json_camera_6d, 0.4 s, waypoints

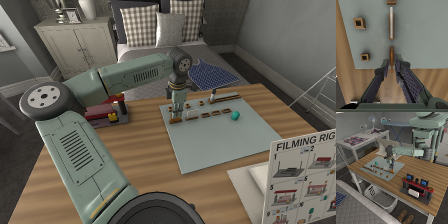R 37 3 635, 0 70 72, 25 69 -68, 16. Base. Head -12 46. Camera 531, 0 -70 -72
{"arm": {"position": [0.037, 0.003, 0.635], "rotation": [0.968, -0.181, 0.171, 0.249, 0.693, -0.677], "gripper": 0.016}, "base": [0.000, 0.000, 0.000], "head": [-0.202, 0.798]}

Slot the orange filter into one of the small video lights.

{"arm": {"position": [0.036, 0.003, 0.635], "rotation": [0.968, -0.177, 0.175, 0.249, 0.695, -0.675], "gripper": 0.000}, "base": [0.000, 0.000, 0.000], "head": [-0.210, 0.796]}
